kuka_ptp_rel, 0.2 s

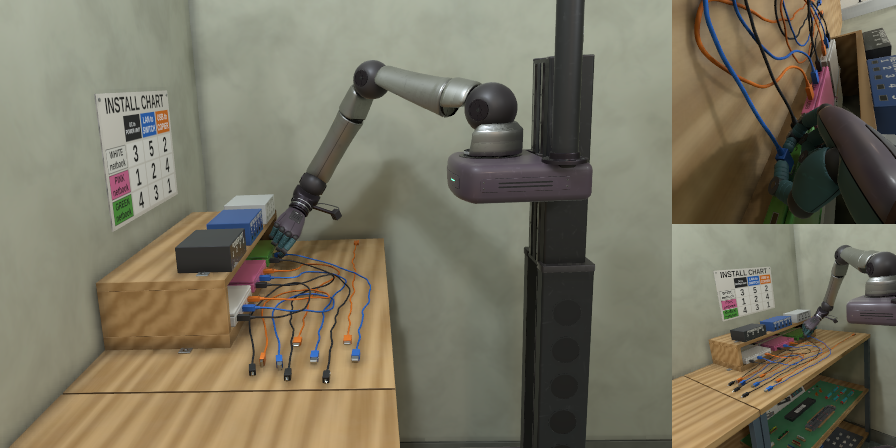R joints 40 78 7 67 -126 -56 -2, 594 -204 35, 55 3 -84, -5 100 1, 3, tips 19 35 106, 18 60 107, 7 45 63, -10 43 56, -22 41 51. Torso joints 848. Base. Camera 341 1432 496, 5 -97 -22, -100 -5 -5

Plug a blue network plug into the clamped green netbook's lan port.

PTP_REL {A1 0.19, A2 0.45, A3 0.72, A4 -1.05, A5 -1.34, A6 -0.18, A7 1.00}
GRIP(0.0)
